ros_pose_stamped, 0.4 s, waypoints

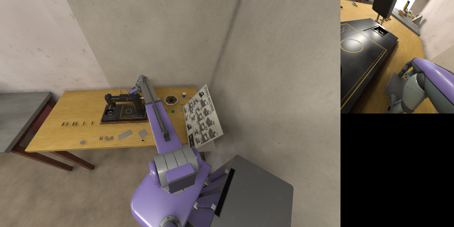R 729 -357 831, -4 7 -100, 84 55 0, 26, tips 15 15 110, 16 80 111, 7 32 71, -8 28 65, -17 31 57. Base. Head -55 53. Camera -1 109 1669, 34 -49 -80, -82 -57 0
pose: {position: {x: 0.7291, y: -0.3573, z: 0.8313}, orientation: {x: -0.476, y: -0.878, z: -0.020, w: 0.036}}
gripper: {position: 0.0261}
thumb: {thumb_x: 0.0153, thumb_y: 0.0148, thumb_z: 0.1098}
index: {index_x: 0.0158, index_y: 0.0798, index_z: 0.1105}
middle: {middle_x: 0.0066, middle_y: 0.0319, middle_z: 0.0708}
ring: {ring_x: -0.0079, ring_y: 0.0282, ring_z: 0.0652}
little: {little_x: -0.0170, little_y: 0.0309, little_z: 0.0567}
base: {forward: 0.0000, left: 0.0000, turn_left: 0.000}
head: {pan: -0.963, tilt: 0.926}

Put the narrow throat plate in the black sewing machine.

pose: {position: {x: 0.7231, y: -0.3598, z: 0.8511}, orientation: {x: -0.475, y: -0.879, z: -0.021, w: 0.039}}
gripper: {position: 0.0120}
thumb: {thumb_x: 0.0160, thumb_y: 0.0263, thumb_z: 0.1066}
index: {index_x: 0.0168, index_y: 0.0685, index_z: 0.1084}
middle: {middle_x: 0.0066, middle_y: 0.0317, middle_z: 0.0708}
ring: {ring_x: -0.0079, ring_y: 0.0288, ring_z: 0.0634}
little: {little_x: -0.0167, little_y: 0.0311, little_z: 0.0571}
base: {forward: -0.0003, left: -0.0008, turn_left: 0.000}
